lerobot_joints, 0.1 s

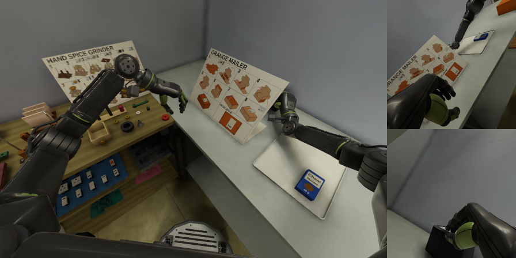R joints 70 42 -102 56 117 40 -5, 745 -351 905, 87 16 -47, 50 -23 83, 0, tips 15 38 124, 20 52 125, 3 55 126, -12 56 121, -28 51 109. L joints 62 38 -44 93 91 -79 -30, 512 119 981, 3 -13 -99, -27 95 -14, 24, tips 15 -27 124, 21 -66 126, 4 -66 125, -13 -67 121, -28 -69 109. Torso joints 382. Base. Head 6 49. Camera 101 8 1348, 66 7 -75, 10 -99 0
{"right_j1.pos": 70.0, "right_j2.pos": 42.5, "right_j3.pos": -102.2, "right_j4.pos": 56.3, "right_j5.pos": 116.6, "right_j6.pos": 39.7, "right_j7.pos": -5.4, "right_grip.pos": 0, "right_thumb_x.pos": 15.1, "right_thumb_y.pos": 38.3, "right_thumb_z.pos": 124.0, "right_index_x.pos": 20.4, "right_index_y.pos": 51.9, "right_index_z.pos": 125.2, "right_middle_x.pos": 3.4, "right_middle_y.pos": 54.5, "right_middle_z.pos": 125.9, "right_ring_x.pos": -12.4, "right_ring_y.pos": 56.3, "right_ring_z.pos": 121.3, "right_little_x.pos": -27.7, "right_little_y.pos": 50.5, "right_little_z.pos": 109.2, "left_j1.pos": 62.4, "left_j2.pos": 38.0, "left_j3.pos": -43.6, "left_j4.pos": 92.5, "left_j5.pos": 91.2, "left_j6.pos": -78.9, "left_j7.pos": -30.4, "left_grip.pos": 25, "left_thumb_x.pos": 15.0, "left_thumb_y.pos": -27.5, "left_thumb_z.pos": 124.2, "left_index_x.pos": 20.8, "left_index_y.pos": -66.4, "left_index_z.pos": 125.5, "left_middle_x.pos": 4.0, "left_middle_y.pos": -66.4, "left_middle_z.pos": 124.9, "left_ring_x.pos": -12.9, "left_ring_y.pos": -67.3, "left_ring_z.pos": 121.2, "left_little_x.pos": -27.7, "left_little_y.pos": -69.1, "left_little_z.pos": 109.0, "t1.pos": 382.3, "forward.pos": 0.0, "left.pos": 0.0, "turn_left.pos": 0.0, "pan.pos": 5.8, "tilt.pos": 48.6}

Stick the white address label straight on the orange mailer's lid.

{"right_j1.pos": 72.0, "right_j2.pos": 43.5, "right_j3.pos": -103.8, "right_j4.pos": 57.9, "right_j5.pos": 118.4, "right_j6.pos": 39.4, "right_j7.pos": -6.0, "right_grip.pos": 0, "right_thumb_x.pos": 16.0, "right_thumb_y.pos": 42.6, "right_thumb_z.pos": 122.5, "right_index_x.pos": 20.2, "right_index_y.pos": 49.4, "right_index_z.pos": 124.3, "right_middle_x.pos": 3.8, "right_middle_y.pos": 50.8, "right_middle_z.pos": 124.3, "right_ring_x.pos": -12.4, "right_ring_y.pos": 56.3, "right_ring_z.pos": 121.2, "right_little_x.pos": -27.5, "right_little_y.pos": 49.6, "right_little_z.pos": 108.8, "left_j1.pos": 62.2, "left_j2.pos": 38.1, "left_j3.pos": -43.6, "left_j4.pos": 92.7, "left_j5.pos": 91.1, "left_j6.pos": -78.8, "left_j7.pos": -30.4, "left_grip.pos": 26, "left_thumb_x.pos": 15.0, "left_thumb_y.pos": -26.9, "left_thumb_z.pos": 124.8, "left_index_x.pos": 20.6, "left_index_y.pos": -66.6, "left_index_z.pos": 125.6, "left_middle_x.pos": 4.0, "left_middle_y.pos": -66.6, "left_middle_z.pos": 124.9, "left_ring_x.pos": -12.9, "left_ring_y.pos": -67.1, "left_ring_z.pos": 121.2, "left_little_x.pos": -27.7, "left_little_y.pos": -69.3, "left_little_z.pos": 108.9, "t1.pos": 383.0, "forward.pos": -0.1, "left.pos": -0.1, "turn_left.pos": 0.0, "pan.pos": 5.8, "tilt.pos": 48.6}
